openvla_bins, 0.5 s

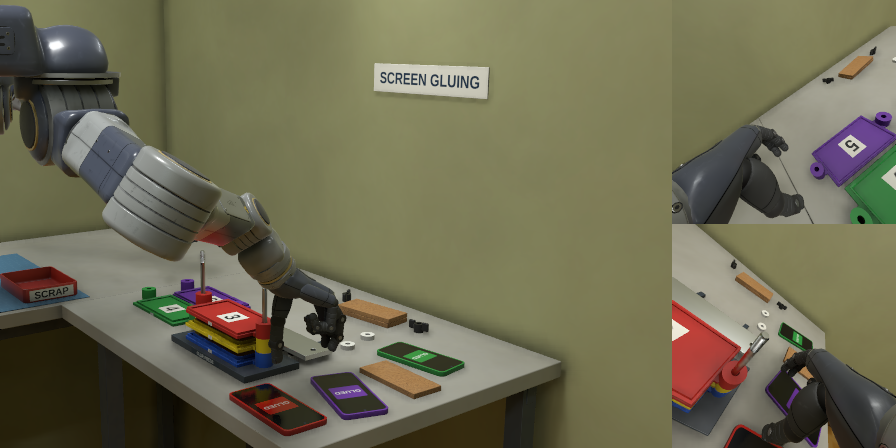R -48 185 1249, 0 98 21, 80 -13 59, 78, tips 15 0 125, 24 93 126, 6 94 126, -10 40 66, -21 39 59. L -338 28 1750, 9 100 2, -88 9 -47, 64, tips 15 -7 125, 24 -86 126, 7 -86 126, -10 -40 66, -21 -39 60. Base. Camera 500, 2 -98 -20

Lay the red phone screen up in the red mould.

127 128 127 128 128 128 207 128 128 128 128 128 128 128 128 128 128 128 128 128 128 128 127 127 127 128 128 128 169 128 128 128 128 128 128 128 128 128 128 128 128 128 128 128 82 99 128
